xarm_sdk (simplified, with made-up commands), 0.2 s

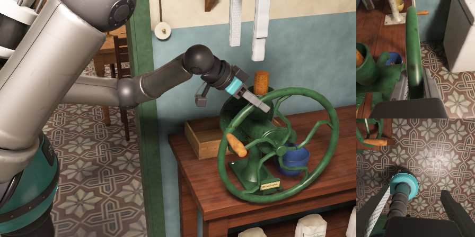R 439 -108 585, 0 0 -100, 0 -100 0, 80. L 602 115 350, 77 2 -64, 1 -100 -3, 20. Camera 195 -621 743, 21 86 -46, 97 -25 -3
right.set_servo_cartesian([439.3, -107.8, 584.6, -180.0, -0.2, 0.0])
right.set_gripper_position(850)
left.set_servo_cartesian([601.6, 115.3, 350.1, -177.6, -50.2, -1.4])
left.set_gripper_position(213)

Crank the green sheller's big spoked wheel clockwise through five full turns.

right.set_servo_cartesian([441.4, -107.9, 583.8, -180.0, -0.1, 0.0])
left.set_servo_cartesian([653.7, 115.0, 370.3, -178.2, -48.8, -1.5])
left.set_gripper_position(0)
